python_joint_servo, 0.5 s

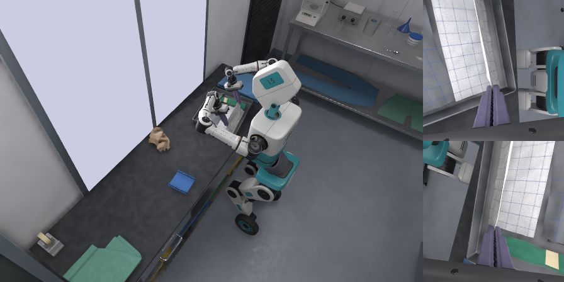R joints 110 37 -122 81 -56 96 113, 425 -262 87, -44 -1 -90, 87 21 -44, 2. L joints 100 13 -103 83 128 -82 -16, 375 -16 91, -41 -16 -90, -89 -14 44, 2. Torso joints 253. Base. Camera -290 1231 1639, 33 -53 -78, -81 -58 6
right.servo_j([1.915, 0.651, -2.124, 1.411, -0.979, 1.678, 1.965])
right.gripper.move(0.002)
left.servo_j([1.747, 0.235, -1.795, 1.457, 2.230, -1.431, -0.271])
left.gripper.move(0.002)
torso.move(0.253)
base.move(0.000, 0.000, 0.000)

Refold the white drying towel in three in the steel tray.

right.servo_j([1.789, 0.484, -2.127, 1.117, -0.966, 1.755, 1.847])
left.servo_j([1.650, 0.170, -1.800, 1.210, 2.244, -1.536, -0.418])
left.gripper.move(0.005)
